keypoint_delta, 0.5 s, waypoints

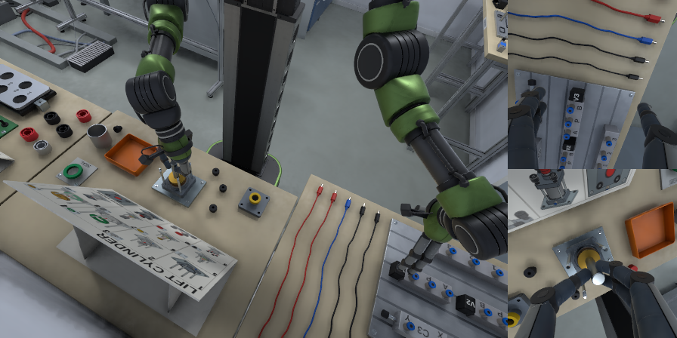R -149 611 412, -15 98 14, -71 -21 68, 7, tips 0 -10 144, 12 13 146, -12 16 146. L 436 586 224, 0 100 0, 36 0 93, 126, tips 0 75 145, 12 -74 147, -12 -74 147. Base. Camera 726, 9 82 56, 99 -10 0

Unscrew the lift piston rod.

R504503537494499471500502413t500514494i500489496m500487496 L500500500 B500500500
